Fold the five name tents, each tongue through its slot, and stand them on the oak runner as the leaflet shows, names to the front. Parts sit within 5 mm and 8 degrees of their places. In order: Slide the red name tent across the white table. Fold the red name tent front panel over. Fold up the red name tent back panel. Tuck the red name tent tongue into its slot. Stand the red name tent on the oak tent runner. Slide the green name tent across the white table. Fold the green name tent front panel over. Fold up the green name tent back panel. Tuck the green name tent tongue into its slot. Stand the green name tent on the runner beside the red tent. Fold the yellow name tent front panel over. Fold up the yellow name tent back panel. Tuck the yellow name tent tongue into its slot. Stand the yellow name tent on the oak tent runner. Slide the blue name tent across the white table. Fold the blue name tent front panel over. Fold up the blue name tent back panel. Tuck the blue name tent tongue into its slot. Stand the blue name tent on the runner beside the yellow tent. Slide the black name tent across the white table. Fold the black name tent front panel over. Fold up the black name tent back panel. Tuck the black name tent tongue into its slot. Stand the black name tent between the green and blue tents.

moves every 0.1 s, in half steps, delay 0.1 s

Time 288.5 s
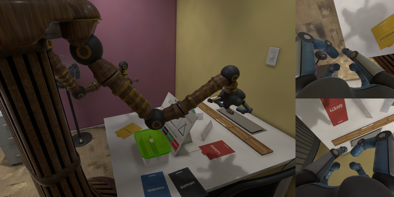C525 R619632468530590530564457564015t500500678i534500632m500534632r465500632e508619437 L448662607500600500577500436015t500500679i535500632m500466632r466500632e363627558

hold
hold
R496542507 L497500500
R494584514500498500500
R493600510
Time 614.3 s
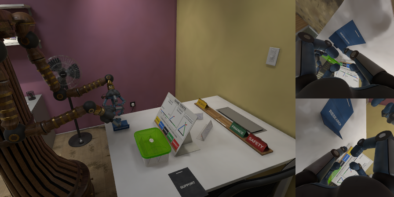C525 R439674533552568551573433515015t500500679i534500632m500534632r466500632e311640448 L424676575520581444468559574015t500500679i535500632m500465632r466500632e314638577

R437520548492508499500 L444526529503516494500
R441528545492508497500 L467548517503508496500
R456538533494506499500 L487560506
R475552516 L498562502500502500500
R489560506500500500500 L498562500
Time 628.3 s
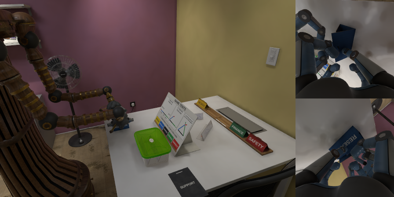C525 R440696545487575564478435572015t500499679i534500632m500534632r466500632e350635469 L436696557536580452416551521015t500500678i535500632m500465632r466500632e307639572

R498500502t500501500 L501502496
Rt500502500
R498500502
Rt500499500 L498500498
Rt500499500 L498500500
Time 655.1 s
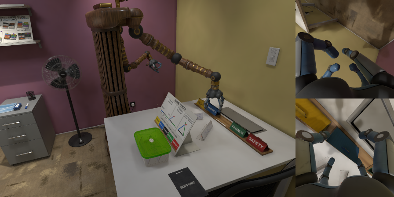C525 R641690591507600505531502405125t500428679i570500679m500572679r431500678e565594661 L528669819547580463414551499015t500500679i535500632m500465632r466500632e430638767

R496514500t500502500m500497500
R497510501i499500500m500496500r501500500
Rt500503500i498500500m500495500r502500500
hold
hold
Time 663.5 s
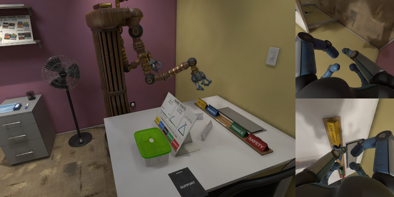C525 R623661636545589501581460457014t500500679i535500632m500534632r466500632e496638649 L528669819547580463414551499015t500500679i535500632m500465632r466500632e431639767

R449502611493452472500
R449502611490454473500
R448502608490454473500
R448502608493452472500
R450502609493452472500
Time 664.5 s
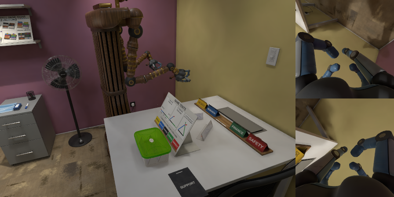C525 R600661694567565536557424531014t500500679i535500632m500534632r466500632e454638642 L528669819547580463414551499015t500500679i535500632m500465632r466500632e431639767

hold
hold
R498500499500500500500
R498500499
B497501500
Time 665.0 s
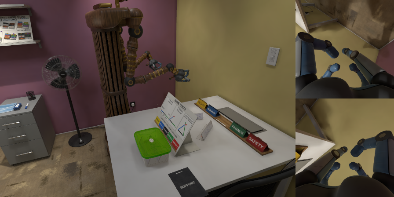C525 R600662694567564537556423531014t500500679i535500632m500534632r466500632e454638641 L528669819547580463414551499015t500500679i535500632m500465632r466500632e431639767

B489504500
B478508500
B467512500
B458515500
B450517500
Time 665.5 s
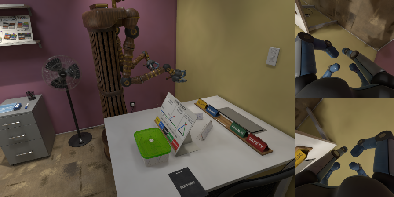C525 R585662691567564538556423531014t500500679i535500632m500534632r466500632e439638639 L514669817547580463414550499015t500500679i535500632m500465632r466500632e416639765

B444519499
B441521499
B441521500
B443521500
B446519500
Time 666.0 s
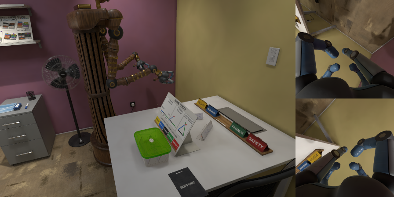C525 R551661685567564537556423531014t500500679i535500632m500534632r466500632e406638633 L480669811548580463414551499015t500500679i535500632m500465632r466500632e383639759

B452517500
B460514500
B470511500
B481507500
B491503500
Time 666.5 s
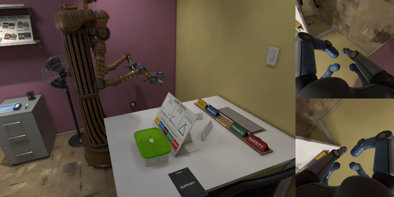C525 R530661682567564537556423531014t500500679i535500632m500534632r466500632e385638630 L459669807548580463414551499015t500500679i535500632m500465632r466500632e362639756

B494499500
B488495500
B477491500
B467488500
B458486500
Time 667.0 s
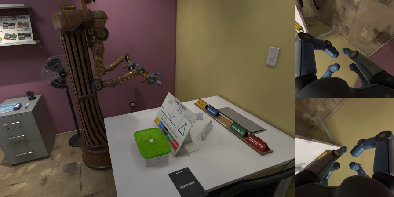C525 R524662675567564537556423532014t500500679i535500632m500534632r466500632e377638622 L453670800547580462414550499015t500500679i535500632m500465632r466500632e355639748

B451483500
B446481500
B442480500
B440479500
B439478500
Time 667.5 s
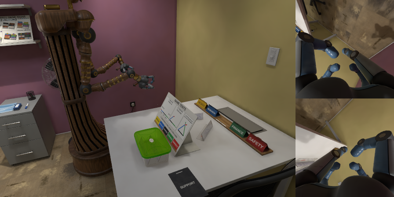C525 R502662650567564537556423531014t500500679i535500632m500534632r466500632e356638598 L431669775547580463414551499015t500500679i535500632m500465632r466500632e333639724

B439478500
B441480500
B446481500
B452483500
B459486500
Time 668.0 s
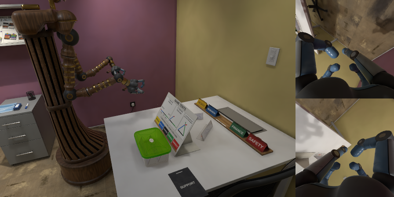C525 R480661625567564538556423531014t500500679i535500632m500534632r466500632e335638573 L409669750548580463414551499015t500500679i535500632m500465632r466500632e312639699

B467489500
B476491500
B486495500
B495497500
B498495500
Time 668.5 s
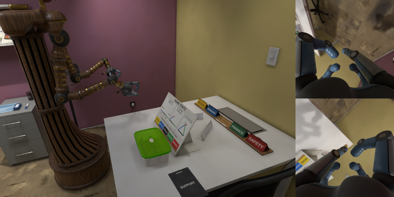C525 R472661615567564538556423531014t500500679i535500632m500534632r466500632e327638564 L401669741548580463414551499015t500500679i535500632m500465632r466500632e304639690

B495489500
B491481500
B488473500
B484466500
B481460500
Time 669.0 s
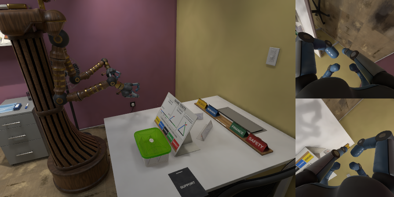C525 R473661603567564537556423531014t500500679i535500632m500534632r466500632e327638550 L402669728547580463414551499015t500500679i535500632m500465632r466500632e304639676

B479455500
B478451500
B476447500
B474443500
B472440499
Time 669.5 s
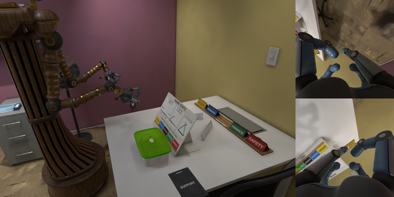C525 R476662572567564537556423532014t500500679i535500632m500534632r466500632e330638519 L405669698547580463414551499015t500500679i535500632m500465632r466500632e307639646

B471438499
B471437500
B471437500
B471438500
B472440500
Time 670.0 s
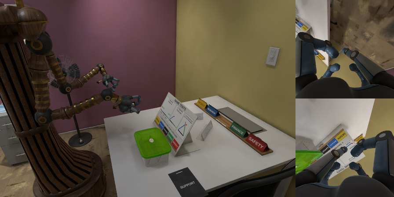C525 R479662533567564537556423531014t500500679i535500632m500534632r466500632e333638481 L408669659547580463414551499015t500500679i535500632m500465632r466500632e310639607

B474443500
B475446500
B477450500
B479455500
B482461500
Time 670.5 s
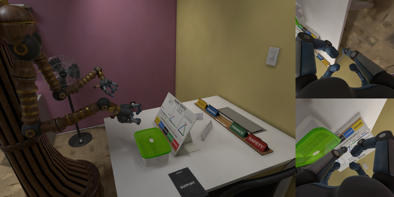C525 R481662501567564537556423531014t500500679i535500632m500534632r466500632e335638449 L410669626547580463414551499015t500500679i535500632m500465632r466500632e313639575

B485467500
B488474499
B491481500
B494487500
hold
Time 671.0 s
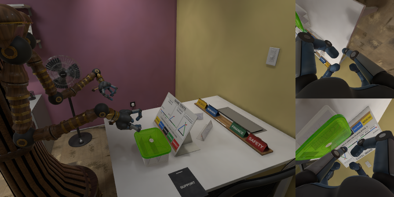C525 R483662486567564537556423531014t500500679i535500632m500534632r466500632e337638434 L412669612547580463414551499015t500500679i535500632m500465632r466500632e314639560

hold
hold
hold
hold
hold
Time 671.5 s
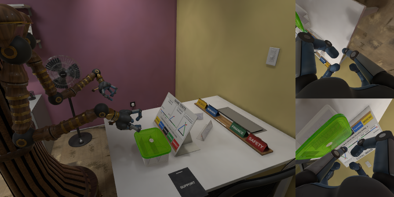C525 R483661486567564537556423531014t500500679i535500632m500534632r466500632e336638434 L412669612547580463414551499015t500500679i535500632m500465632r466500632e314639560

R539498452495492506500
R580496407491484511500
R592494399489480515500
R587496406487482514500
R583494410487484514500
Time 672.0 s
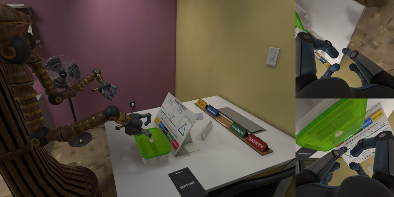C525 R500662466556573540557431545014t500500679i535500632m500534632r466500632e361640440 L412669612547580463414551499015t500500679i535500632m500465632r466500632e314639560

R581494409485484513500
R581494409485484513500
R580494411486484516500
R580494411484484515500
R580496411485484513500
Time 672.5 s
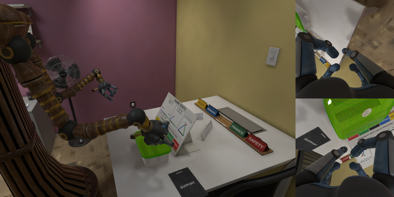C525 R522661440539584539556445562014t500500679i535500632m500534632r466500632e400632442 L412669612547580463414551499015t500500679i535500632m500465632r466500632e314639560

R580502411484484515500
R576512416483482514500
R559542433481482513500
R541578453479482512500
R521602479478482510500
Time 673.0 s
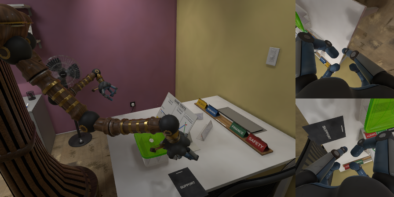C525 R540672420519593532549462578014t500500679i535500632m500534632r466500632e429615433 L412669611547580463414551499015t500500679i535500632m500465632r466500632e314639560

R504604495480484506500
R497566503486492502500
R495520502494498499500
hold
hold
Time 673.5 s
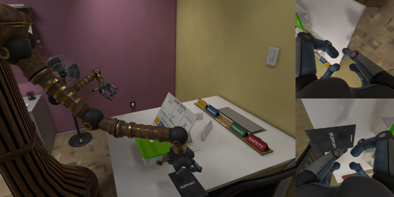C525 R541686419513596525544471585014t500500679i535500632m500534632r466500632e432612431 L412669612547580463414551499015t500500679i535500632m500465632r466500632e314639560

R497500503
hold
R498500504
R498500504
hold
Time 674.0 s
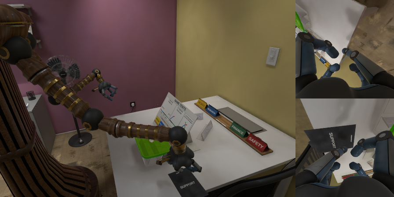C525 R541687419513596525544472585014t500500679i535500632m500534632r466500632e432612432 L412669612547580463414551499015t500500679i535500632m500465632r466500632e314639560

hold
R499528502
R502560501499500502500
R502566501
R502554501498500499500
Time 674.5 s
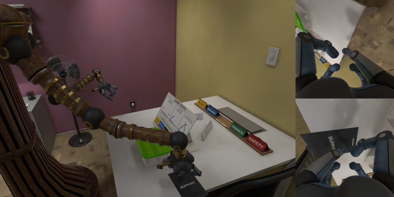C525 R542698419512596525544472585014t500500679i535500632m500534632r466500632e435609430 L412669612547580463414551499015t500500679i535500632m500465632r466500632e314639560

R499540502
R499522502
R497510501
R494504499
R484502497t500497502
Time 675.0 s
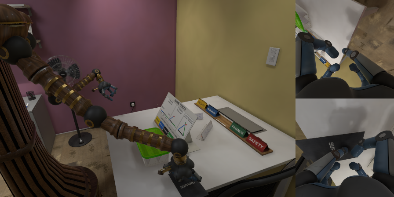C525 R542704419512596524544473586011t500503677i535500632m500534632r466500632e436608429 L412669612547580463414551499015t500500679i535500632m500465632r466500632e314639560

R468502494t500496502
R446500489t500494503
R430500484t500494503
R424502483t500494503
R422502482t500494503
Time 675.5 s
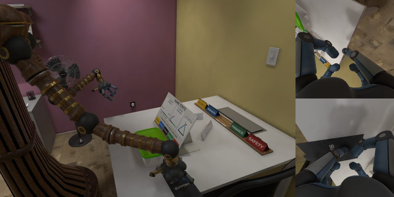C525 R528704416513596524544473586012t500502677i535500632m500534632r466500632e421621431 L412669612547580463414551499015t500500679i535500632m500465632r466500632e314639560

R422502482t500494503
R423504480t500494504
R421504480t500494504
R421504481t500493504
R421504481t500490504
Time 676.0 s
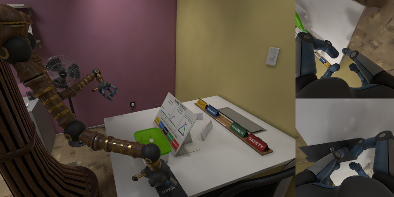C525 R508703411513596524544473586012t500502678i535500632m500534632r466500632e402631433 L412669612547580463414551499015t500500679i535500632m500465632r466500632e314639560

R421504480t500491504
R423504480
R422504482
R421504481
R421504480
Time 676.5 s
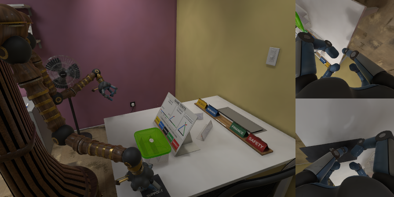C525 R487703406513596524544473586014t500501678i535500632m500534632r466500632e384637434 L412669612547580463414551499015t500500679i535500632m500465632r466500632e314639560

R421504480
R422504484t500492504
R421504495
R425504510
R435506532
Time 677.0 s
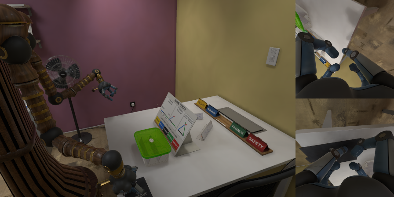C525 R467703404513596524544473586014t500500679i535500632m500534632r466500632e367640437 L412669612547580463414551499015t500500679i535500632m500465632r466500632e314639560

R450506547
R470506537
hold
hold
hold
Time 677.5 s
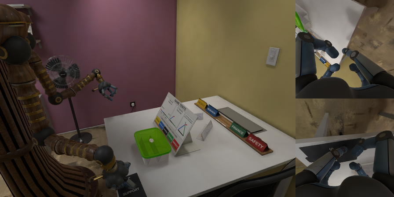C525 R461703410513596524544473586015t500500679i535500632m500534632r466500632e359640439 L412669612547580463414551499015t500500679i535500632m500465632r466500632e314639560

hold
hold
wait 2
Re495500491
Rt500494503
hold
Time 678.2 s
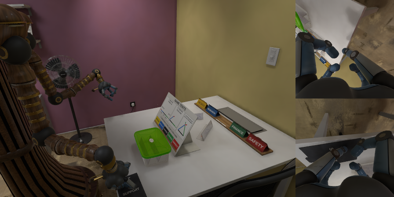C525 R461703410513596524544473586015t500500679i535500632m500534632r466500632e358640438 L412669612547580463414551499015t500500679i535500632m500465632r466500632e314639560

hold
R487506534e471498487
R475506564
R467506582
R469506578
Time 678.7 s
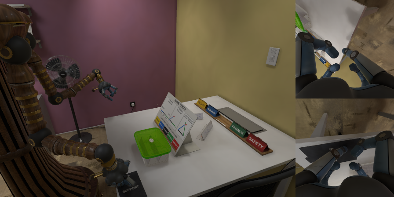C525 R458703419512596524544473586014t500500679i535500632m500534632r466500632e350640436 L412669612547580463414551499015t500500679i535500632m500465632r466500632e314638560

R472506575
R473506573
R470506574
R470506574
R471506574
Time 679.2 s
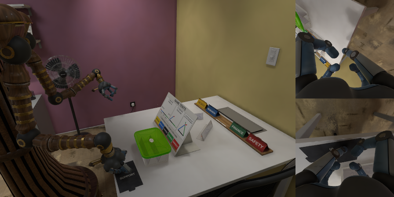C525 R452703439513596523544473586014t500500679i535500632m500534632r466500632e339638434 L412669612547580463414551499015t500500679i535500632m500465632r466500632e314638560

R471506574
R471506573
R472506575
R470506574
R471506573
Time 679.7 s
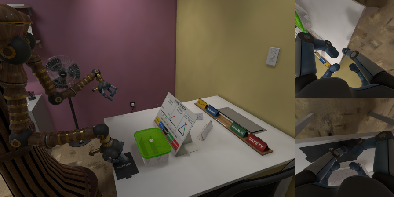C525 R445703459513596524544473586014t500500679i535500632m500534632r466500632e332637432 L412669612547580463414551499015t500500679i535500632m500465632r466500632e314638560

R471506574
R471506573
R471506573
R471506574
R471506574
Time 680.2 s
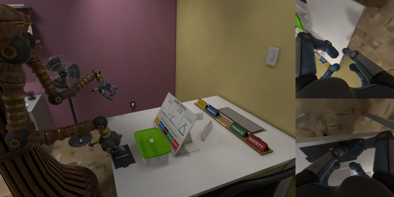C525 R439703479513596524544473586014t500500679i535500632m500534632r466500632e330636432 L412669612547580463414551499015t500500679i535500632m500465632r466500632e314638560

R473506573
R473508573
R473508573
R473506573
R475506574
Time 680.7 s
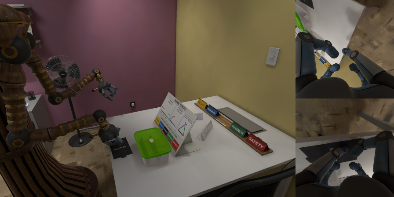C525 R433703499513596524544473586014t500500678i535500632m500534632r466500632e333637433 L412669612547580463414551499015t500500679i535500632m500465632r466500632e314638560

R478506573
R479506576
R481508575
R481506575
R481506575t500493504
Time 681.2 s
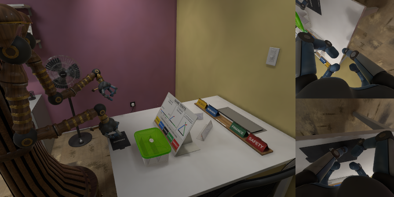C525 R428703519513596524544473586014t500500678i535500632m500534632r466500632e340638436 L412669612547580463414551499015t500500679i535500632m500465632r466500632e314638560

R482506578
R481508575
R481508575t500492504
R481508575t500493503
R481508575
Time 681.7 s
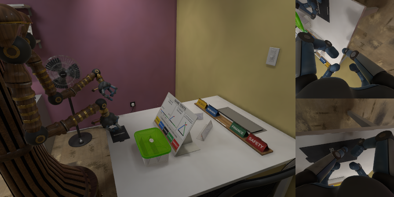C525 R425703540513596524544473586014t500501679i535500632m500534632r466500632e352640443 L412669612547580463414551499015t500500679i535500632m500465632r466500632e314638560

R481508575t500492504
R483506576t500491504
R481506575
R482508569t500490504
R488506541t500491504
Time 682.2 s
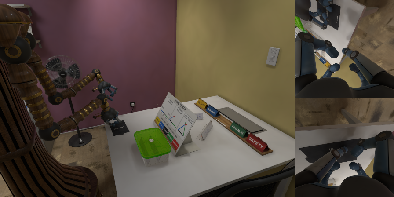C525 R421703560513596524544473586014t500500678i535500632m500534632r466500632e365639452 L412669612547580463414551499015t500500679i535500632m500465632r466500632e314638560

R493506515t500492504
R499502508
R501496512
R504492515t500493504
R505484513t500494504
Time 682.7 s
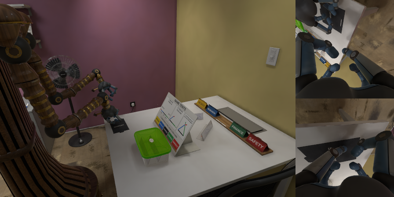C525 R421702566513596524544473586019t500496680i535500632m500534632r466500632e368639455 L411669612547580463414551499015t500500679i535500632m500465632r466500632e314639560

R502464501t500499501
R494444489t500506497
R491436481t500508496
R492440483
R496462489t500503499
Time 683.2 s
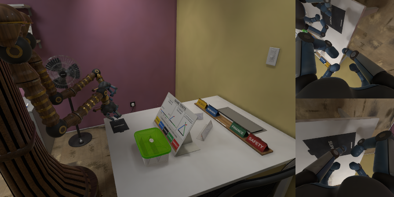C525 R420690565513596525544472586017t500498680i535500632m500534632r466500632e367639454 L411669612547580463414551499015t500500679i535500632m500465632r466500632e314638560

hold
hold
hold
hold
hold
